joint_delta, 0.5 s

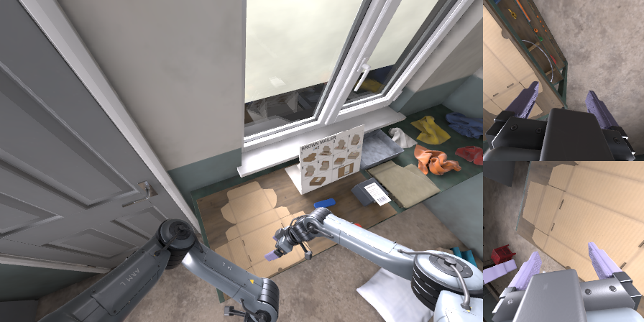R joints 62 30 -108 77 -44 11 70, 394 -96 116, -23 43 -87, 87 -32 -39, 94. L joints 51 -2 -116 94 -69 -44 89, 173 -48 112, 5 -1 -100, -99 16 -5, 94. Torso joints 706. Base. Head 10 55. Camera 231 12 979, 56 10 -82, 18 -98 0

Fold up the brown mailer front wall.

R500500500501500499501500 B554396673
